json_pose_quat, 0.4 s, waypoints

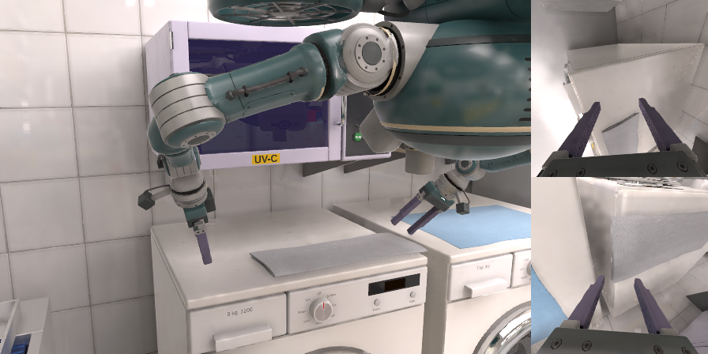R 398 -220 45, 50 45 -74, 0 86 52, 54. L 341 348 90, 45 -24 -86, 88 0 47, 71. Camera -519 545 394, 91 -36 -18, -37 -93 -1
{"right": {"position": [0.398, -0.220, 0.045], "rotation": [0.248, 0.069, 0.931, 0.259], "gripper": 0.054}, "left": {"position": [0.341, 0.348, 0.090], "rotation": [0.251, 0.703, 0.660, 0.086], "gripper": 0.071}}

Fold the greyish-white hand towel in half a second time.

{"right": {"position": [0.398, -0.218, 0.031], "rotation": [0.248, 0.070, 0.931, 0.258]}, "left": {"position": [0.340, 0.348, 0.090]}}
